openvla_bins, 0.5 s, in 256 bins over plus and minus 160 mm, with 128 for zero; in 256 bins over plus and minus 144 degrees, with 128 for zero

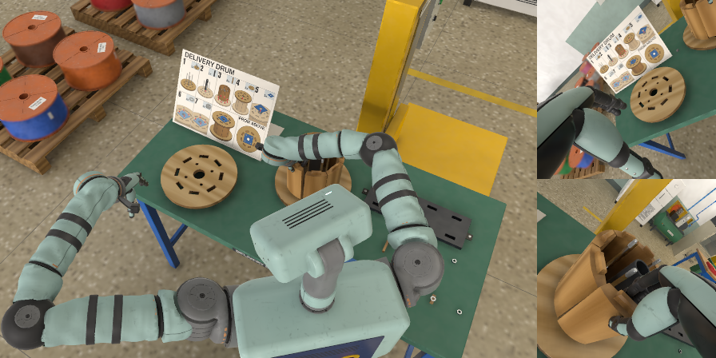R 89 -38 1374, 1 58 82, 76 -53 37, 15, tips 13 26 104, 18 54 105, 4 54 104. L -346 52 1122, 2 57 82, -17 81 -56, 81, tips 13 10 103, 18 -89 104, 3 -90 105. Base. Camera 1289, -1 -57 -82

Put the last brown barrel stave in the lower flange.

132 127 130 129 127 128 0 128 128 128 128 128 128 128 128 128 128 128 128 128 128 128 255 128 128 128 128 128 128 128 128 128 128 128 128
